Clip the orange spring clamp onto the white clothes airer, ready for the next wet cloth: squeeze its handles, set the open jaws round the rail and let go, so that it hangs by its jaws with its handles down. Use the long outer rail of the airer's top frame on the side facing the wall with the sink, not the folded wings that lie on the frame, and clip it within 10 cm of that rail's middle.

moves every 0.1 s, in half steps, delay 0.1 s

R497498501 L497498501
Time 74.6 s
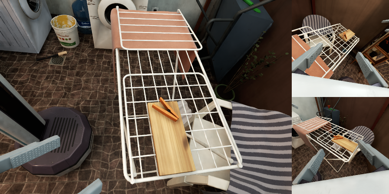C557 R481573263567543561573474438104e384578218 L490580414553543427423488437104e403576492

R501504512503504503500
R510514526506508507496
R522530549511518514500
R532542566517528521496 L497500501
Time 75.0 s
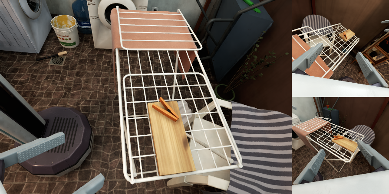C557 R483575266568543560572477435100e385578218 L490580414553543427423488437104e403576492

R536544573520530524500
R531536564519528521500e521462492
R527530553515524520500e519440487
R521528546513522519496e529440489
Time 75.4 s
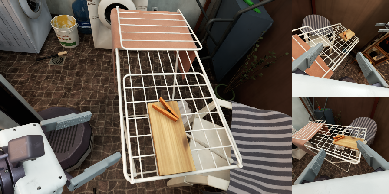C557 R490583279571547552561496421096e388576218 L490580414553543427423488437104e403576492

R521526542513522519500e548472499
R521526542512522518500e569512513
R525524544512520518500
R524526545511520520500
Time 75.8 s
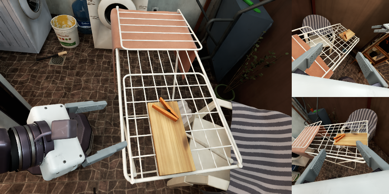C557 R494589287572552546548510413092e396570217 L490580414553543427423488437104e403576492

R528530551511524525496
R536538566512532532500e643520563
R545546581512538538496e663492581
R550548585510542542500e662458589
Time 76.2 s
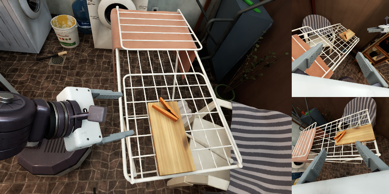C557 R501595298569561538530524408087e417577225 L490580414553543427423488437104e403576492

R545546581506542540496e641426586
R541546575502542540500e628398596
R539546570497544540496e619392607
R542546564491546540500e608390631 Le503504499
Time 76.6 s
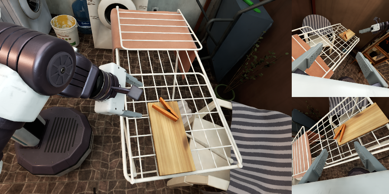C557 R511605313559577524496532405079e444565242 L490580415553543427423488437104e403576492

R542548562488550538496e596398649
R541546555484552537500e583408670
R535544548481554533500e564430681
R529538539479550528500e544446679
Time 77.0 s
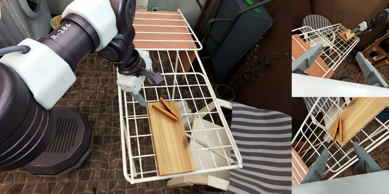C557 R519614325542591500460519410072e463546268 L490580415553543427423488437104e403576492

R522534529480548522500e528468674
R519528521485536515500e513486644
R516524518490524509500e504496611
R514520513497512503500e501506568
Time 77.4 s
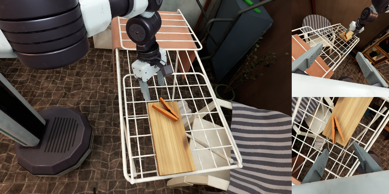C557 R524620331526594479434501424072e470538299 L490580415553543427423488437104e403576492

R508514508e500502544
R501508503e501504522
hold
hold
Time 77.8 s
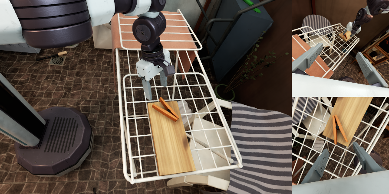C557 R526623332525594477432500427072e470537308 L490580415553543427423488437104e403576492

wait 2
R497498497500500500500
R497500497
R501512492
R503526488e500508509
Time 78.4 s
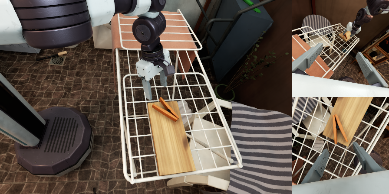C557 R526623332525594477432500427072e470538308 L490580415553543427423488437104e403576492

R507542484e501514512
R510550483e502516516
R510548483
R506542485
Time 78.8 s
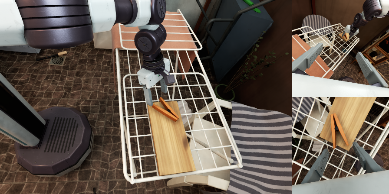C557 R528631330525594477432500427072e470539309 L490580415553543427423488437104e403576492

R505530489
R503520493
R500510496
hold
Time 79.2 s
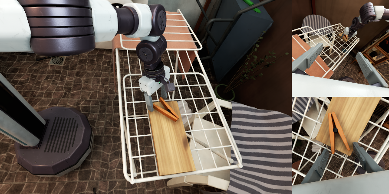C557 R530637328525594477432500427072e470544309 L490580415553543427423488437104e403576492

hold
R497498497500500500460
R497498497500500500460
R497500497500500500460
R496500498500500500460
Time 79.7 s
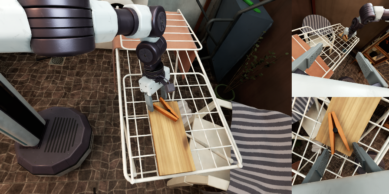C557 R530637328525594477432500427067e470544309 L490580415553543427423488437104e403576492

R496500498500500500460
R496498498500500500490
R497498497500500500490
R497498497500500500490
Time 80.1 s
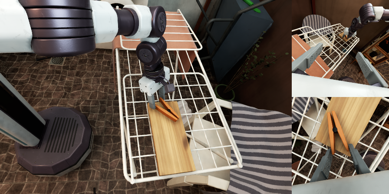C557 R530637328525594477432500427044e470544310 L490580415553543427423488437104e403576492

R497498497500500500490
R496498498500500500490
R496498498500500500490
R496498498500500500490
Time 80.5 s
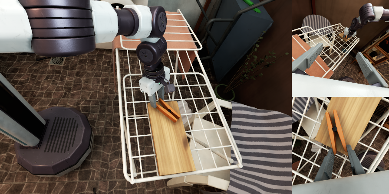C557 R530637328524594477432499427034e470544310 L490580415553543427423488437104e403576492

R497498497501500498490
R497498497501500498490
R497498497500500500490
R496498498500500500490
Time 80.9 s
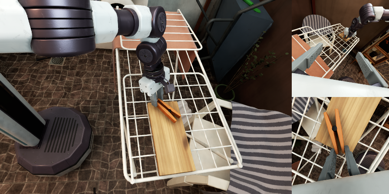C557 R530637328525594477432500427024e470544309 L490580415553543427423488437104e403576492

R496498498500500500490
R496498498500500500490
R497498497500500500491
R497498497500500500491
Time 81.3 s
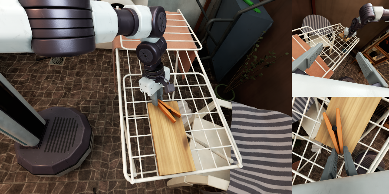C557 R530637328524594477432500427018e470544309 L490580415553543427423488437104e403576492

hold
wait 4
R496488498
R496476498
R496460498
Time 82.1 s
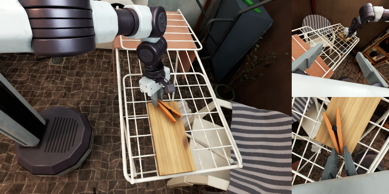C557 R530637328524594477432499427018e470544310 L490580415553543427423488437104e403576492

R496452498
R497452497
R497458497
R496474498
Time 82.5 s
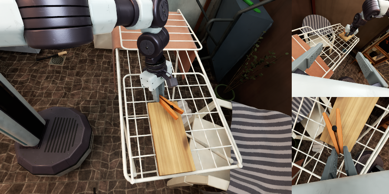C557 R530629328525594477432500427018e470539309 L490580415553543427423488437104e403576492

hold
hold
R497498497
hold
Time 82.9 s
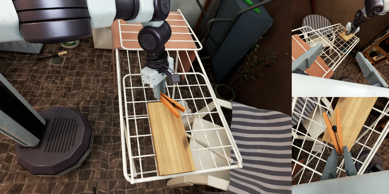C557 R530626328524594477432499427018e469537309 L490580415553543427423488437104e403576492

hold
hold
R495498496
R493498495
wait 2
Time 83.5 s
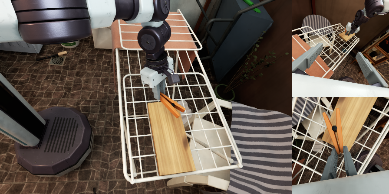C557 R530626328524594477432499427018e469537308 L490580415553543427423488437104e403576492

hold
R496496500504490495500
R493496506510478493500
R489494510518464488500
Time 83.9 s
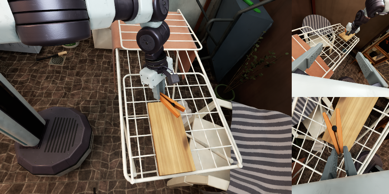C557 R530626328527594479435501424018e469536307 L490580415553543427423488437104e403576492

R484492517524454486500
R474490524527448483500e484490388
R469490530530446482500e477498387
R461494533533448484500
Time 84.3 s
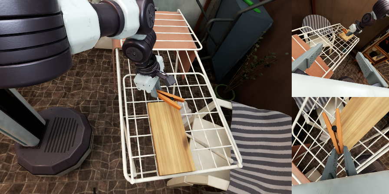C557 R527625332538592502460518410018e467533288 L490580414553543427423488438104e403576492

R458494536536448483500
R451496537539448482500
R446496539539450482500
R439500539541454481500
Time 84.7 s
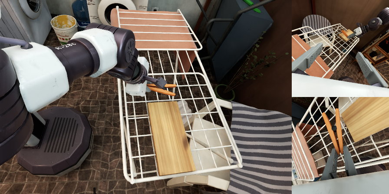C557 R519624339542584535495541409018e461537267 L490580415553543427423488437104e403576492

R434502541542454479500
R426506544545456478500
R423506545545458476500e456590441
R417512544549462473500e458594455
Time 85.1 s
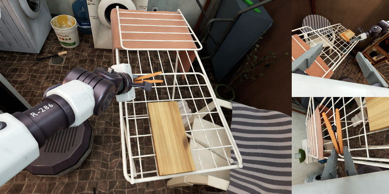C557 R507625347537565566526562426018e453550250 L490580415553543427423488437104e403576492

R415514544548466471500e460598467
R411520544549470467500
R411522544548472465500
R411528544548474460500
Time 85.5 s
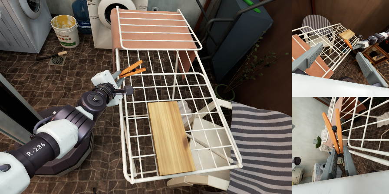C557 R491628356529535589552572454018e446568243 L490580415553543427423488437104e403576492

R415532544545478457500
R420536543542482455500
R423540540541484452500
R435538535535488454500
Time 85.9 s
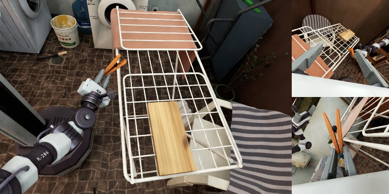C557 R476634364521501598576563483018e440590248 L490580415553543427423488437104e403576492

R446536529527490457500
R463528521520494465500
R474522515514494473500
R486512507509498484500
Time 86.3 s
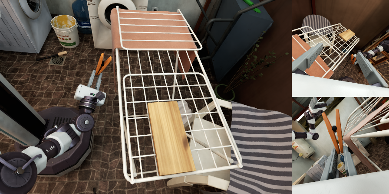C557 R467640370512480597591542497018e436607259 L490580415553543427423488437104e403576492

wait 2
R498498499
hold
R498500499
R498504499
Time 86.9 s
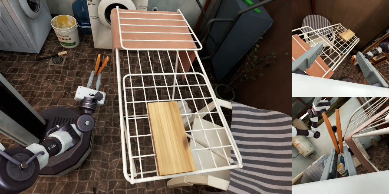C557 R466642370511477597592538499018e435611262 L490580415553543427423488437104e403576492

R496510498e507510505 L496496498e509508500
R497516497e507516503 Le511512500
R499522497e506524501 Le513516499
R499526497e502530501 Le515516500
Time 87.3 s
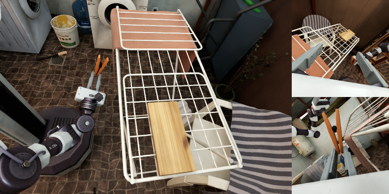C557 R466644371511477597592538499018e436612263 L490580415553543427423488437104e404577492

R496532498e499536502 Le518520499
R496536498e499540502 Le521522498
R499540497e499544502 Le522524499
R499544497e501546503 Le523526497
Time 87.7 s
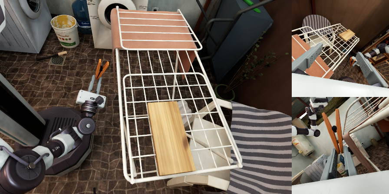C557 R466650371511477597592538499018e436618262 L490580415553543427423488437104e406580492

R499546497e501548503 Le526526496
R498548499e499550502 Le528526495
R498548499e499550502 Le528526495
R496548498e499550502 Le529526493
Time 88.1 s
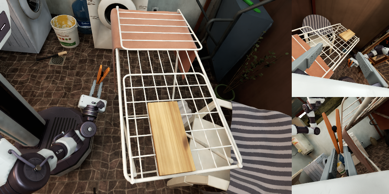C557 R466659370511477597592538499018e435627263 L490580415553543427423488437104e410585492

R499546497e501548503 Le530526491
R499544497e502548501 Le530526491
R499542497e503546499 Le533526490
R498536499e503542499 Le528522491
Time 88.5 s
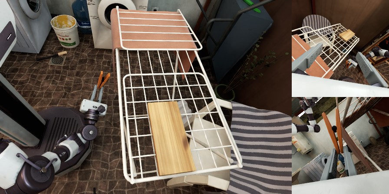C557 R466668370511477597592538499018e435637263 L490580415553543427423488437104e415589491

R496534498e500536500 Le526518492
R498526499e499530502 Le520514494
R496522498e499526502 L497500497e516512494
R498516499e501520503 Le513510495
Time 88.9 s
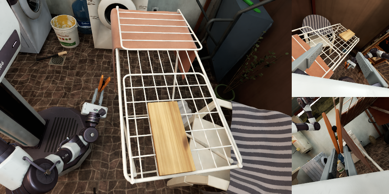C557 R466675370511477597592538499018e436643262 L490579415553543427423488437104e419593489

R498510499e501514503
R499504497
hold
hold
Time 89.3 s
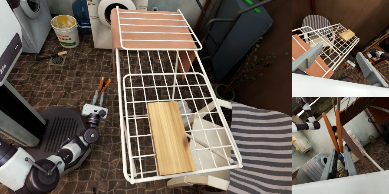C557 R466677371511477597592538499018e436646262 L490580415553543427423488437104e421594489

hold
R500498500
R515496505503498493500
R533494510505496485500
R552490516509494475500
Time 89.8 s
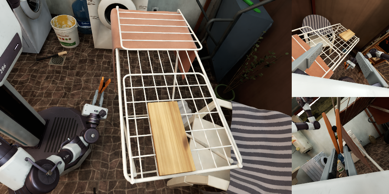C557 R467677371510476597593537499018e436646263 L490580415553543427423488437104e421594489

R564488519508494471500
R560490518509494474500
R551490514507496479500
R535494511 L496498498
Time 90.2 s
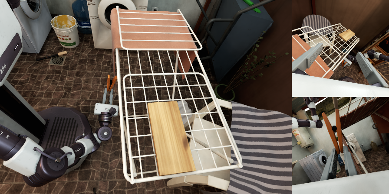C557 R478676374501470596598521505018e439650274 L490580415553543427423488437104e421594489

R527492508
R516488503
R508478501
R503472499
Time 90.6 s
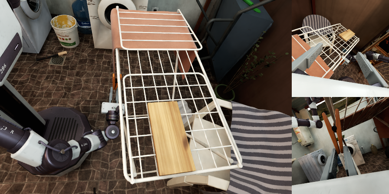C557 R484674376499469595598516506018e440652281 L490580415553543427423488437104e421594489

R503470499501500498500
R503472499
R501474498
R501480498
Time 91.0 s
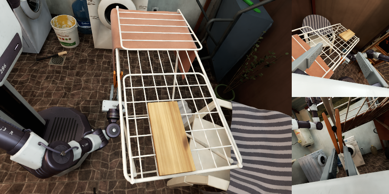C557 R485669376499469595599516506018e443648278 L490580415553543427423488437104e421594489

R499486497
hold
hold
R498498499
